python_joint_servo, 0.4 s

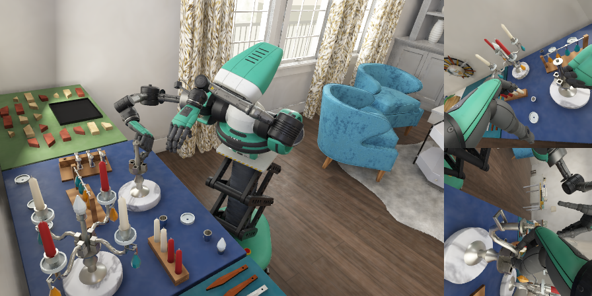R joints 90 74 -62 107 127 -66 -98, 524 -210 192, 58 27 -77, -40 92 2, 3, tips 15 34 124, 16 58 125, 7 45 63, -10 43 55, -22 42 50. L joints 132 17 -81 97 83 -97 79, 481 -49 307, 0 0 -100, -100 0 0, 96, tips 15 12 123, 21 -106 124, 4 -106 125, -13 -107 122, -28 -104 102. Torso joints 164. Base. Camera 1237 570 891, -74 -43 -52, -55 83 9
right.servo_j([1.563, 1.297, -1.078, 1.868, 2.211, -1.151, -1.714])
right.gripper.move(0.003)
right.move_thumb(0.015, 0.034, 0.124)
right.move_index(0.016, 0.058, 0.125)
right.move_middle(0.007, 0.045, 0.063)
right.move_ring(-0.010, 0.043, 0.055)
right.move_little(-0.022, 0.042, 0.050)
left.servo_j([2.307, 0.303, -1.418, 1.695, 1.451, -1.697, 1.374])
left.gripper.move(0.096)
left.move_thumb(0.015, 0.012, 0.123)
left.move_index(0.021, -0.106, 0.124)
left.move_middle(0.004, -0.106, 0.125)
left.move_ring(-0.013, -0.107, 0.122)
left.move_little(-0.028, -0.104, 0.102)
torso.move(0.164)
base.move(0.000, 0.000, 0.000)

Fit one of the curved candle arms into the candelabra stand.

right.servo_j([1.561, 1.297, -1.078, 1.867, 2.210, -1.151, -1.715])
right.gripper.move(0.000)
right.move_thumb(0.019, 0.062, 0.112)
right.move_index(0.021, 0.030, 0.111)
right.move_ring(-0.010, 0.044, 0.055)
left.gripper.move(0.092)
left.move_index(0.018, -0.106, 0.124)
left.move_middle(0.004, -0.077, 0.121)
left.move_ring(-0.013, -0.089, 0.123)
left.move_little(-0.028, -0.098, 0.105)
